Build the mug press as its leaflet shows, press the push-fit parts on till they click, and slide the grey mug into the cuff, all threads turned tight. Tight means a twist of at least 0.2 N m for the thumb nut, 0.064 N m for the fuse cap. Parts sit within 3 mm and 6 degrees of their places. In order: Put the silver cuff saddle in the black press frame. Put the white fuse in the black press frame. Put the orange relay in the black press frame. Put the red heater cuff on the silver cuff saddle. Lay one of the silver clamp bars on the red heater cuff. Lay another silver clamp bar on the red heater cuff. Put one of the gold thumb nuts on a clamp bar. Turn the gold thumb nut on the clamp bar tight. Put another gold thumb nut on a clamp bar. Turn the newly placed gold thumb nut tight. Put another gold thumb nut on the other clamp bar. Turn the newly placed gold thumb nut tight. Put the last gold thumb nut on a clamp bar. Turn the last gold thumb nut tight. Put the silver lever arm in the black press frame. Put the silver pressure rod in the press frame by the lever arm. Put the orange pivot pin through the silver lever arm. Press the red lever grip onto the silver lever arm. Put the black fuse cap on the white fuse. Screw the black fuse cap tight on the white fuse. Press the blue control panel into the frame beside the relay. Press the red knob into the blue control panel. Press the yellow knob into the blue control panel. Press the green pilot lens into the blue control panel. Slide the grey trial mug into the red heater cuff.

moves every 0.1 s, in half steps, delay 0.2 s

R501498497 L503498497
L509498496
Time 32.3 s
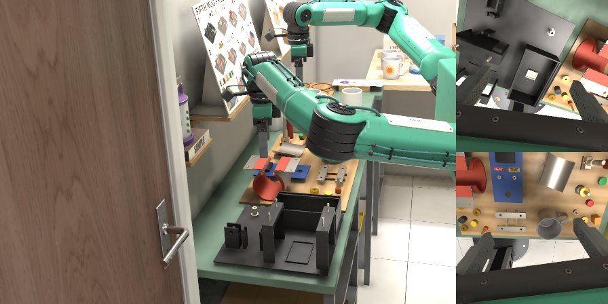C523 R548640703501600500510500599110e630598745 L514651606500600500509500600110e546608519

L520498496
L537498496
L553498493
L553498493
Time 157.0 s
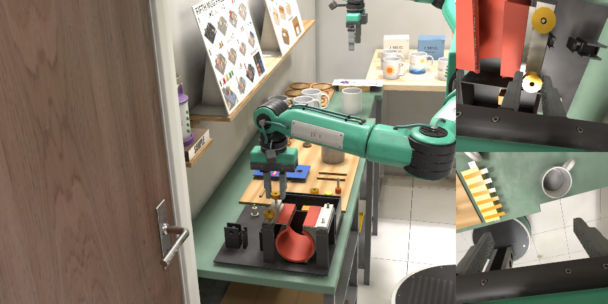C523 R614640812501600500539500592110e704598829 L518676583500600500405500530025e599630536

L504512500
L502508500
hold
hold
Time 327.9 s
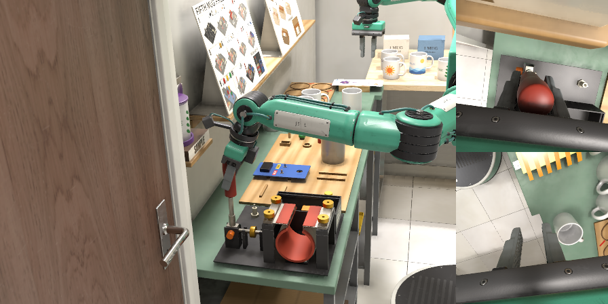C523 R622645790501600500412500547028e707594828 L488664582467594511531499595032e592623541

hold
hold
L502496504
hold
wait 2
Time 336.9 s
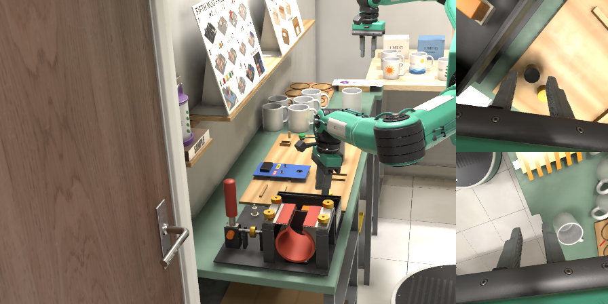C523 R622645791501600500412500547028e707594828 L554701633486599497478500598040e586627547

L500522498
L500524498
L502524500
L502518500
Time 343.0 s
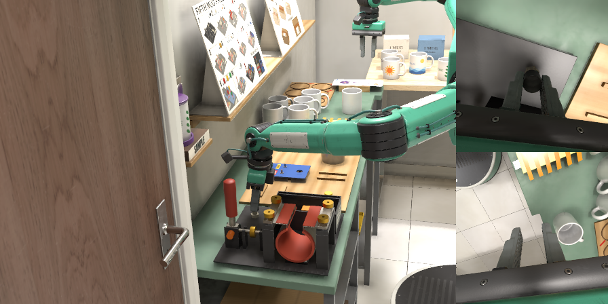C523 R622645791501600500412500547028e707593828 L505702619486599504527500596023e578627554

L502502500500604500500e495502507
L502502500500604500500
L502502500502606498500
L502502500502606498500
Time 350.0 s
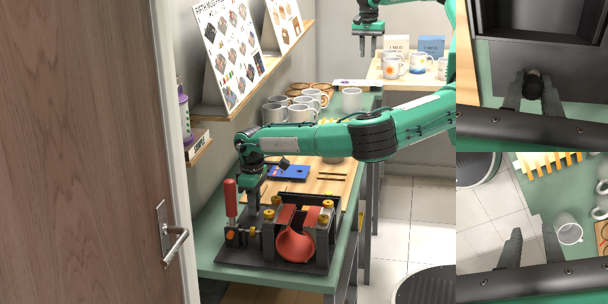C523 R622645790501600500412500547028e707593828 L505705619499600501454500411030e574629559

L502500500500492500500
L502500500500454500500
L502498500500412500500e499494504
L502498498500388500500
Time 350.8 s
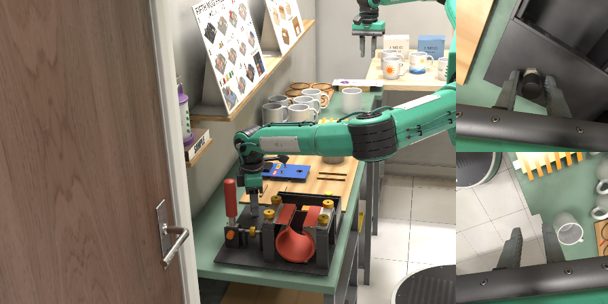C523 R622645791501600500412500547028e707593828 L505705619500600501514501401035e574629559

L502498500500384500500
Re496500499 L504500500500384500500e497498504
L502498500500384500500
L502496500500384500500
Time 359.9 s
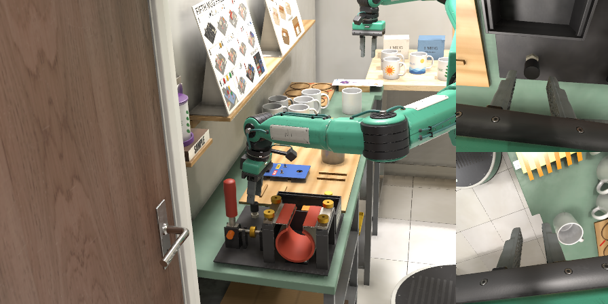C523 R622645790501600500412500547028e707593827 L505693619485599505461498408042e579627553

L509500527499450494500
L512502533499442492500e474488533
L512504533499438490500
L512504535499436490500
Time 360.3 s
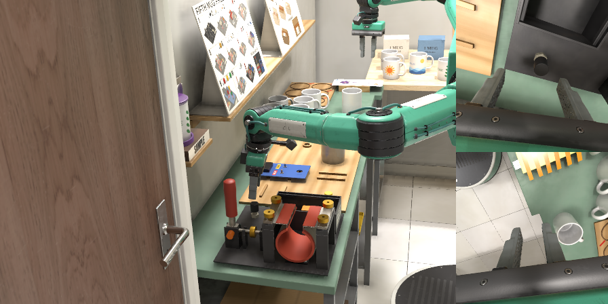C523 R622645791501600500412500547028e707593827 L506691624487599501488500401072e577626555

L512506535501434490500
L514506535503434492500
L512504535505436493500
L513502537505436493500e483496526
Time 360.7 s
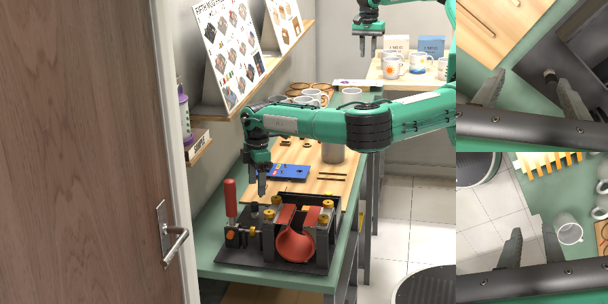C523 R622645791501600500412500547028e707593827 L508693631496600497534499406072e572625562

L513504537505436493500
L511504539505436493500
L511506537507436493500
L509504539509436495500
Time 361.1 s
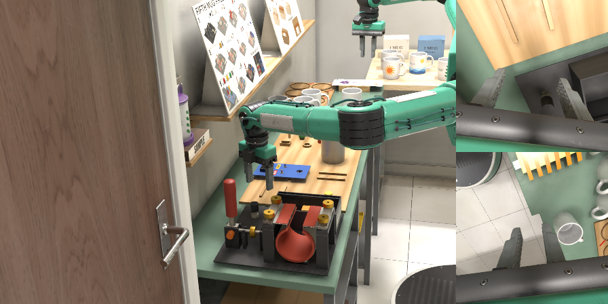C523 R622645791501600500412500547028e707593827 L510694639501600500572500431072e569625567

L509504537510436497500
L511504537510436499500e493498511
L509504537510434499500
L509502537510436499500
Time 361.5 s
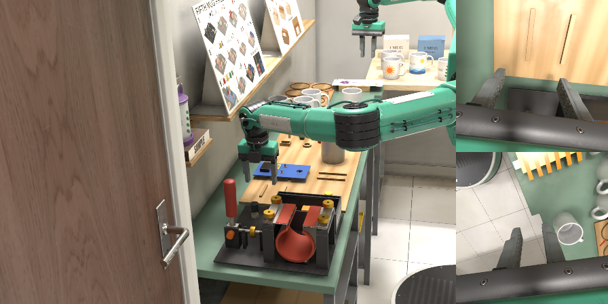C523 R622645791501600500412500547028e707593827 L512695647503600508596500471072e567626570

L509504537508436501500
L507504537508436503500
L507504537508436503500
L507504539511436505500e492496515
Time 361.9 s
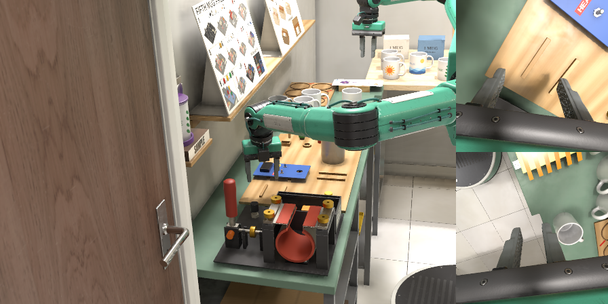C523 R622645791501600500412500547028e707593827 L513696655498599515599500517072e567626571

L508502549509436505500
L509500559509436505500
L513502577509436507500
L517500591507436507500
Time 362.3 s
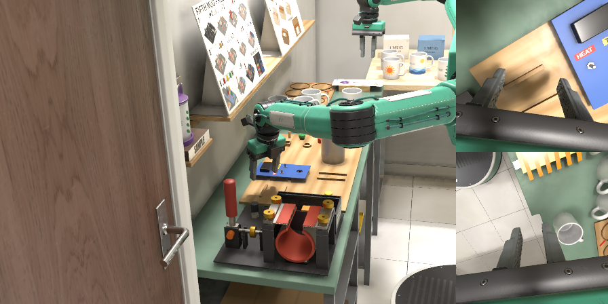C523 R622645791501600500412500547028e707593827 L514697664487598517581500559072e566626573

L518498597505438507500e466488587
L517498589505442507500
L514498567503456508500
L511498543503470506500
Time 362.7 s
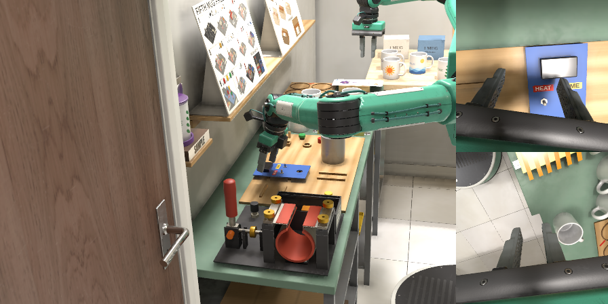C523 R622645791501600500412500547028e707593827 L517698683475596513547500588072e560625586

L504498518
hold
L502500498500500500500
hold
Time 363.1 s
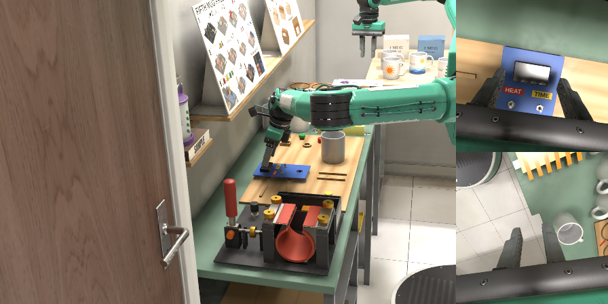C523 R622645791501600500412500547028e707593827 L519698691470595510530500595072e557624597

hold
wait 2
L500498496
L500500496
hold
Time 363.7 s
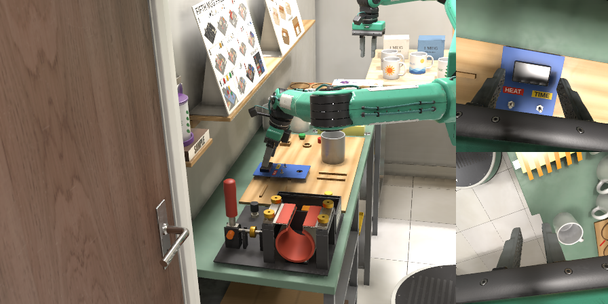C523 R622645791501600500412500547028e707593827 L519698691470595510530500595072e557624597

hold
hold
L502500500
L500504500
L500512500
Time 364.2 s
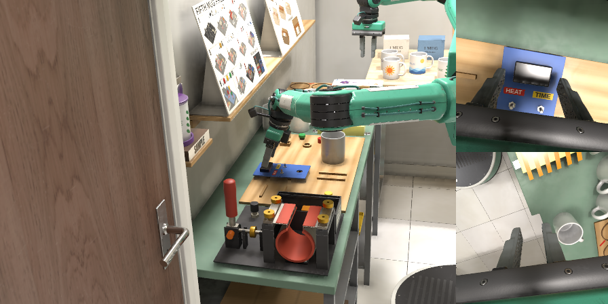C523 R622645791501600500412500547028e707593827 L519698690470595510530500595072e557625597

L498518500
L498520500
L498520500
L498514500
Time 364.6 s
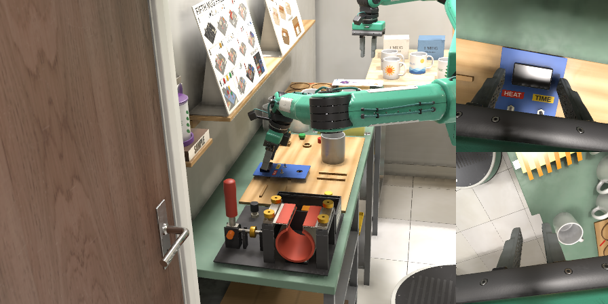C523 R622645791501600500412500547028e707593827 L518701691470595510530500595072e557626598

L500508498
L500502498
hold
hold
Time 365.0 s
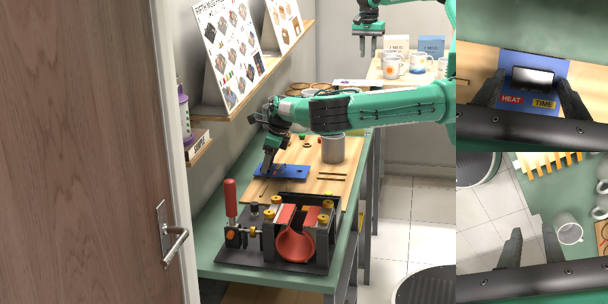C523 R622645791501600500412500547028e707593827 L518704691470595509530500595072e556628598

L502498500502500500460
L502498500502500500460
L502498498500500500460
L502498498500500500460
L502498498500500500490
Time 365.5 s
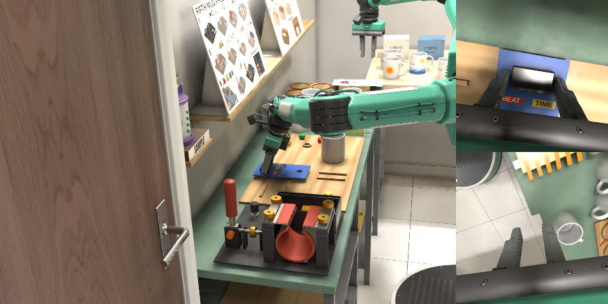C523 R622645791501600500412500547028e707593827 L518704691470595510530499595056e556628598

L502498498500500500490
L502498498500500500490
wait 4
L500488500
L500476500
L502458500e500474504
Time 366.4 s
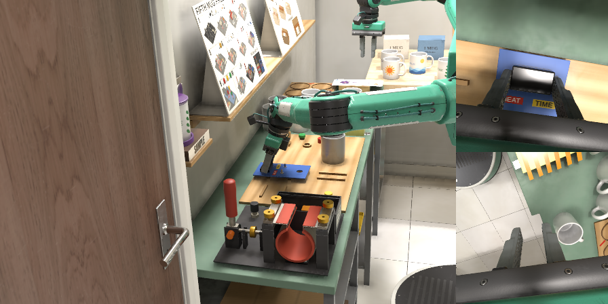C523 R622645791501600500412500547028e707593827 L518704691470595510530499595055e557628598

L502448498e502468500
L502452498e502480498
L502466498e500490502
L502482498
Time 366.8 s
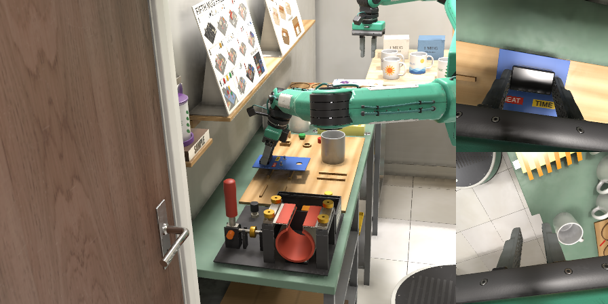C523 R622645791501600500412500547028e707593827 L517696691470595510530499595055e557624597

hold
L502498498
hold
L501498496
L504496483
L506494465
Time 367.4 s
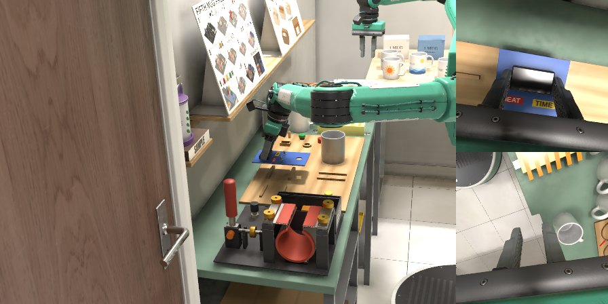C523 R622645791501600500412500547028e707593827 L518693691470595510530499595055e557622597

L510490430
L514486402
L518482381e542496396
L519482375e551494393
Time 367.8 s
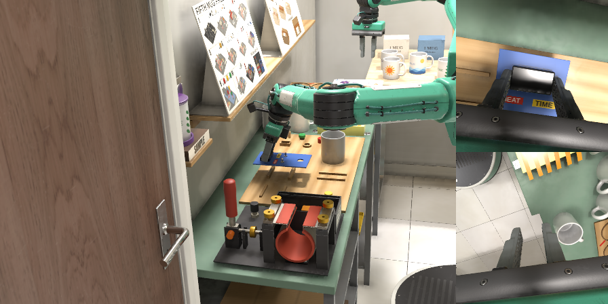C523 R622645791501600500412500547028e707593827 L518692684470595510530499595055e559622590

L519482373e561500390
L518484371e568508395
L518484371e574508400
L520490369
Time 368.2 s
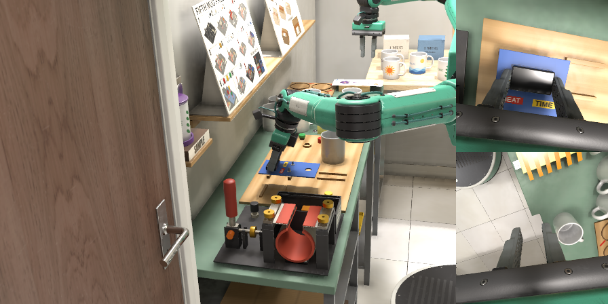C523 R622645791501600500412500547028e707593827 L522689659470595511530499595055e570622567

L520492369
L518498371
L516504385
L515510409
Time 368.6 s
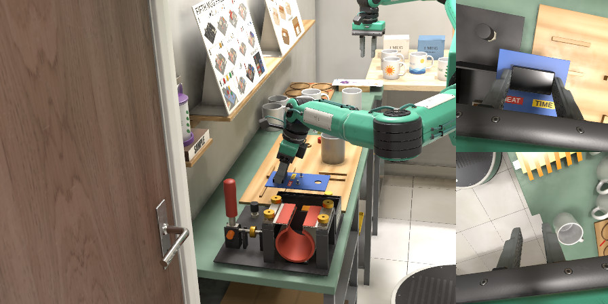C523 R622645791501600500412500547028e707593827 L525687632470595511531499595055e587625545

L509512444
L505510475
L503506494
L502500500
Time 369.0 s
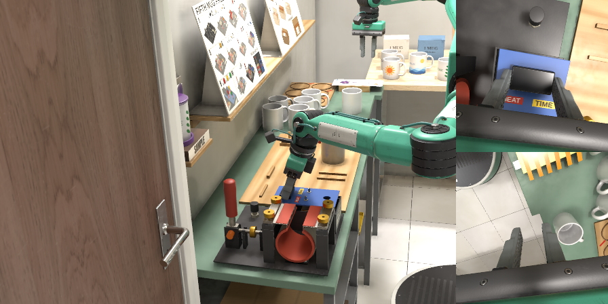C523 R622645790501600500412500547028e707593827 L528689613470595511531499595055e602629534

hold
hold
hold
hold
L502496502
